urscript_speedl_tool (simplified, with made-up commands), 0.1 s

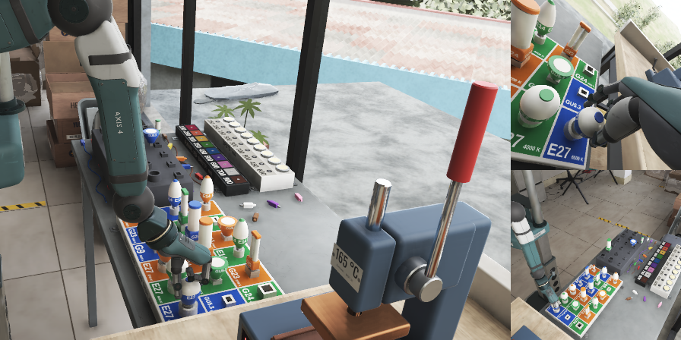R -71 687 867, -1 100 0, 99 1 13, 17, tips -4 24 125, 34 68 125, 6 44 70. Base. Camera 787, 4 42 90, 100 -10 0

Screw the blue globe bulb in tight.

speedl(in_tool([0.000, 0.000, 0.000, 0.00, 0.00, 0.00]), a=5)
rq_move(250)
set_thumb([0.030, -0.036, 0.010])
set_index([-0.007, 0.018, 0.008])
set_middle([0.000, 0.000, 0.000])
set_base([0.000, 0.000, 0.00])
